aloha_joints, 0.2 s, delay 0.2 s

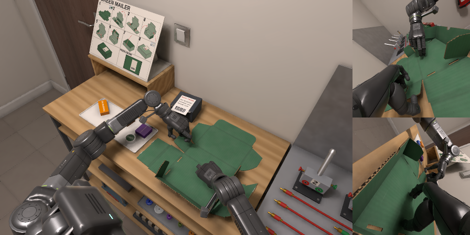R joints 105 40 -86 102 83 -48 -26, 590 -50 838, 45 0 -89, 12 99 6, 65, tips 12 5 124, 22 85 125, 6 86 125, -9 41 65, -21 39 59. L joints 91 29 -50 58 104 -83 -57, 658 148 855, 4 -23 -97, -15 96 -23, 27, tips 17 -18 106, 17 -75 107, 7 -44 75, -10 -40 66, -21 -39 59. Torso joints 125. Base. Camera 142 -248 1686, 53 44 -73, 63 -77 0
[1.589, 0.514, -0.881, 1.009, 1.819, -1.443, -0.999, 0.28, 0.017, -0.018, 0.106, 0.017, -0.075, 0.107, 0.007, -0.044, 0.075, -0.010, -0.040, 0.066, -0.021, -0.039, 0.059, 1.832, 0.690, -1.493, 1.786, 1.444, -0.830, -0.448, 0.68, 0.012, 0.005, 0.124, 0.022, 0.085, 0.125, 0.006, 0.086, 0.125, -0.009, 0.041, 0.065, -0.021, 0.039, 0.059, 0.125, 0.000, 0.000, 0.000]

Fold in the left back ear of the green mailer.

[1.607, 0.497, -0.852, 0.987, 1.844, -1.446, -0.992, 0.24, 0.017, -0.021, 0.105, 0.016, -0.075, 0.107, 0.007, -0.044, 0.075, -0.010, -0.040, 0.066, -0.021, -0.039, 0.060, 1.817, 0.688, -1.501, 1.774, 1.445, -0.821, -0.462, 0.65, 0.016, 0.009, 0.124, 0.023, 0.086, 0.125, 0.006, 0.086, 0.125, -0.010, 0.041, 0.065, -0.021, 0.039, 0.059, 0.124, 0.000, 0.000, 0.000]
